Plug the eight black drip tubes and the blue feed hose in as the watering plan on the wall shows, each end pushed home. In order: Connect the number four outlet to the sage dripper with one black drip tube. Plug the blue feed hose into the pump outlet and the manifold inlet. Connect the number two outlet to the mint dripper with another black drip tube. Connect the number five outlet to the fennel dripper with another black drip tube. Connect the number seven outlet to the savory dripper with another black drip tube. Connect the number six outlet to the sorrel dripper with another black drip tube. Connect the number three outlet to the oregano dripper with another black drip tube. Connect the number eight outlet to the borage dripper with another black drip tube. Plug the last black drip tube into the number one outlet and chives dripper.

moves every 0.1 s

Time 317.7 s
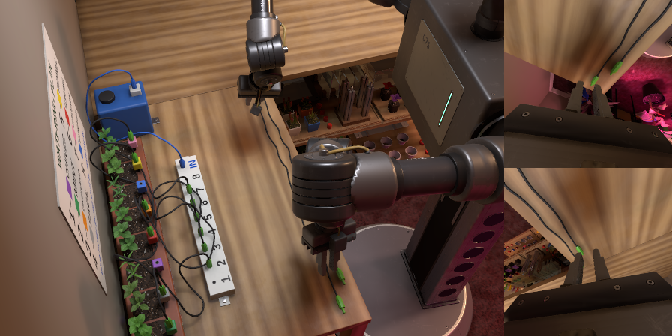C553 R495777518484592536402487487019e500674535 L539778386503593463589514544019e525673371

R512519523516493496500e493516464 L514518492487507487500
R509518518515493496500e494520466 L512517493487507488500e494524534
R507517513514493496500 L508516494489506489500e497518537
R505514509511495497500 L505513497491505492500e497512532
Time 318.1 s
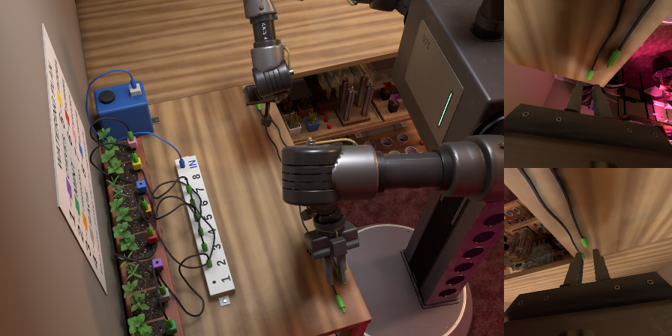C553 R500786527483582555404498474019e498681522 L545786383517582445595503532019e522682385

R503512505506498499500 L503511498495503496500e499510520
R501507502502499500500 L502508499e500507509
Le501504501
R500501499 L500501500500500500500
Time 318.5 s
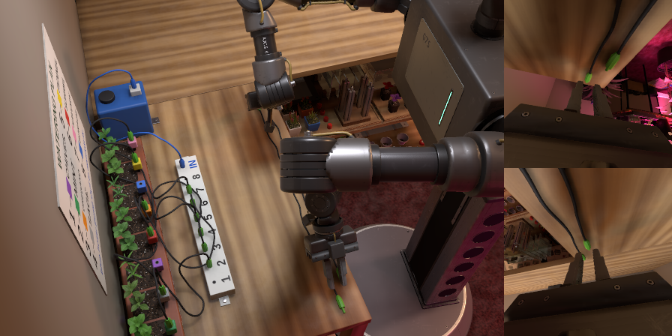C553 R500789529482579559404500472019e498686519 L546789382518579441595500530019e522685390

L500500500
hold
hold
hold
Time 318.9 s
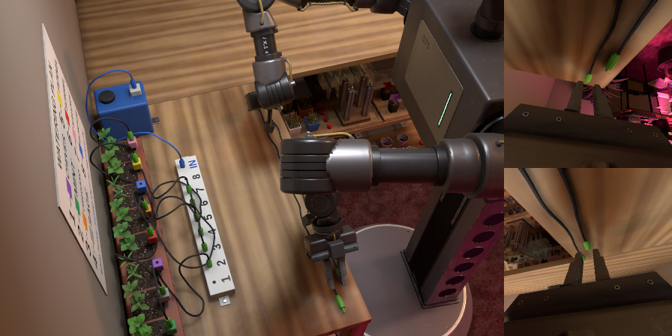C553 R500789529482579559404500472019e498686519 L546789382518579441595500530019e522686390

R499508506 L502508493
R498516513 L504516487
R497520516 L505519485500501500500
R497517513 L503517487
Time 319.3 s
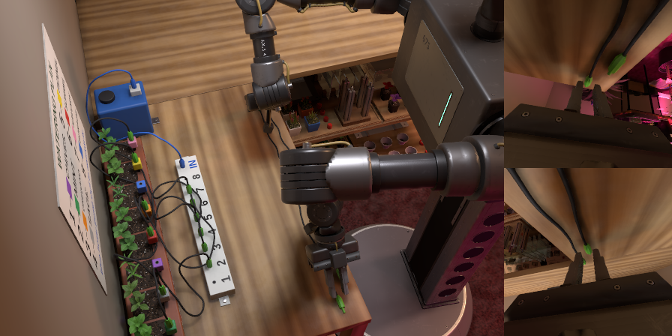C553 R500793532482579559404500472019e498690522 L547793379518579441595500530019e522690387

R498512509 L503512491
R499506505 L502507494
R500502502
hold
